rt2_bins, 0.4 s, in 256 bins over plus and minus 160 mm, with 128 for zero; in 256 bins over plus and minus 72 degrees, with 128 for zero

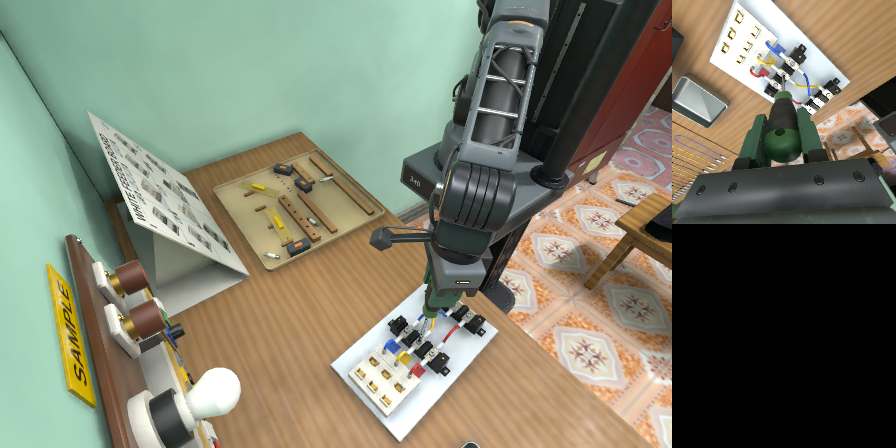R 478 277 1009, 1 -2 -100, -57 -82 1, 31. Base. Camera 796 447 1484, -41 -56 -72, -81 58 0

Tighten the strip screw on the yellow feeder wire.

0 130 129 128 128 128 41 196 128 128 128
